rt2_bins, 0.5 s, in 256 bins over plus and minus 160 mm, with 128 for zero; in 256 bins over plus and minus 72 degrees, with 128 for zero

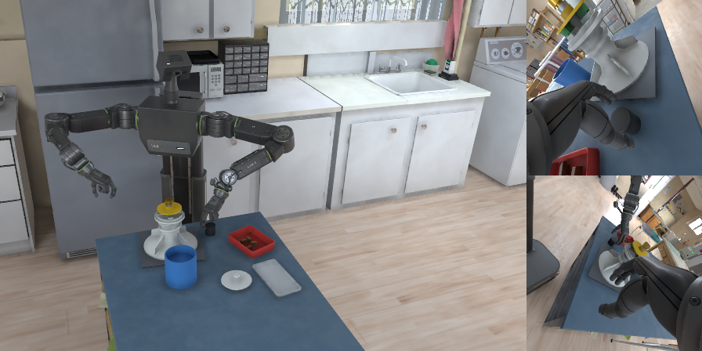R 505 -149 203, 0 0 -100, -17 98 0, 44, tips 13 11 105, 20 68 105, 6 68 105, -8 33 56, -18 33 50. L 390 245 55, 0 -1 -100, -87 48 0, 70, tips 13 2 104, 20 -80 105, 5 -81 105, -9 -34 56, -18 -33 50. Base. Camera 2196 638 1202, -89 -9 -45, -12 99 4

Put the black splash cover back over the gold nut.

0 128 128 128 128 128 128 116 128 128 128 128 128 128 128 128 128 128 128 128 128 128 128 129 130 113 128 128 128 116 128 116 128 128 140 128 128 139 128 128 128 128 128 128 128 128 128 128
